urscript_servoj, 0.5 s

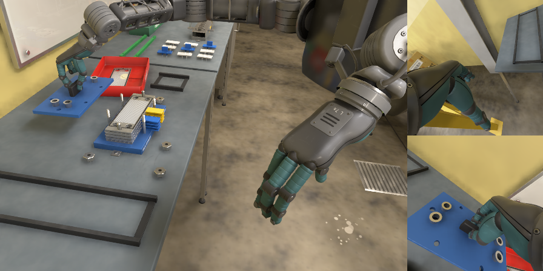R joints 81 61 -81 82 53 -73 64, 650 -478 119, -1 0 -100, 78 -63 0, 7, tips 16 36 123, 24 58 126, 7 57 125, -10 42 56. L joints 59 57 -40 126 57 -98 52, 496 235 229, 0 0 -100, -100 0 0, 96, tips 15 12 123, 21 -106 124, 4 -106 125, -12 -107 122. Torso joints 262. Base. Camera 792 433 533, -46 -69 -56, -85 53 5
servoj([1.4155, 1.0704, -1.4100, 1.4358, 0.9195, -1.2777, 1.1185]) # right
rq_move(236) # right
set_thumb([0.016, 0.036, 0.123]) # right
set_index([0.024, 0.058, 0.126]) # right
set_middle([0.007, 0.057, 0.125]) # right
set_ring([-0.010, 0.042, 0.056]) # right
servoj([1.0329, 0.9866, -0.6941, 2.1982, 1.0031, -1.7059, 0.8990]) # left
rq_move(0) # left
set_thumb([0.015, 0.012, 0.123]) # left
set_index([0.021, -0.106, 0.124]) # left
set_middle([0.004, -0.106, 0.125]) # left
set_ring([-0.012, -0.107, 0.122]) # left
set_torso([0.262])
set_base([0.000, 0.000, 0.0000])

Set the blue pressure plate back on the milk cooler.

servoj([1.4386, 1.1760, -1.3946, 1.7580, 0.9035, -1.4391, 1.2850]) # right
rq_move(255) # right
set_thumb([0.024, 0.083, 0.091]) # right
set_index([0.018, 0.029, 0.110]) # right
set_middle([0.005, 0.031, 0.109]) # right
set_ring([-0.010, 0.043, 0.055]) # right
servoj([1.0357, 0.9822, -0.6960, 2.1944, 1.0007, -1.7066, 0.8985]) # left
